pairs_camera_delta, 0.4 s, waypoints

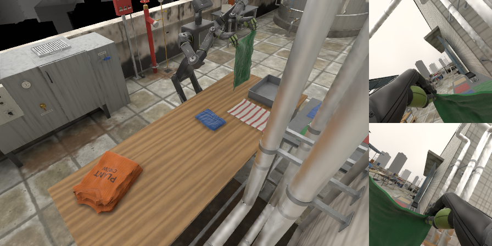R 410 -613 1587, 63 76 16, 42 -15 -90, 0, tips 13 40 126, 21 53 126, 5 52 126, -12 47 121, -28 49 109. L 569 -770 1668, 57 82 6, -51 29 81, 0, tips 14 -39 125, 22 -50 126, 4 -53 126, -12 -47 122, -28 -49 109. Base. Camera 1113, -4 -73 -68

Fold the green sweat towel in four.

R: position x=-15 y=-12 z=-12 rotation rx=-8.2 ry=-6.1 rz=+5.0 thumb thumb_x=+6 thumb_y=+37 thumb_z=-17 index index_x=-2 index_y=-21 index_z=-9 middle middle_x=+0 middle_y=-11 middle_z=-6 ring ring_x=+0 ring_y=+0 ring_z=+0 little little_x=+0 little_y=+0 little_z=+0 | L: position x=-9 y=+15 z=+19 rotation rx=+1.0 ry=-0.6 rz=+2.0 thumb thumb_x=+5 thumb_y=-35 thumb_z=-17 index index_x=-4 index_y=+19 index_z=-9 middle middle_x=+1 middle_y=+12 middle_z=-6 ring ring_x=+0 ring_y=-1 ring_z=+0 little little_x=+0 little_y=-1 little_z=+0 | base forward=+0 left=+0 turn_left=+0.0
